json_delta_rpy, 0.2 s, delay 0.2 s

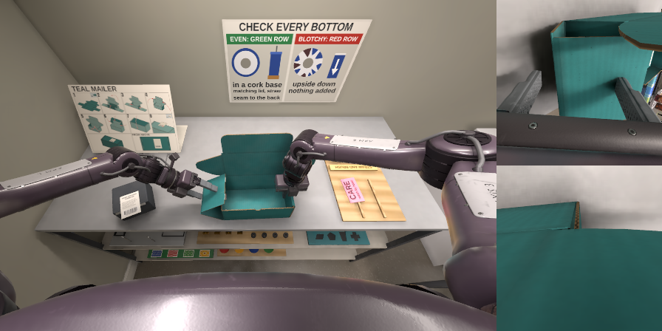R 463 -152 32, 1 0 -100, 4 -100 0, 9. L 443 153 93, 1 -71 -70, -6 -70 71, 87. Base. Head 0 54. Camera 128 1 706, 58 0 -82, 0 -100 0

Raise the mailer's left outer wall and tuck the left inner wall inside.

{"right": {"grip": 0.06}, "left": {"position": {"x": 0.0, "y": -29.0, "z": 4.5}, "rotation": {"roll": 1.8, "pitch": 0.2, "yaw": 0.2}, "grip": 0.76}}
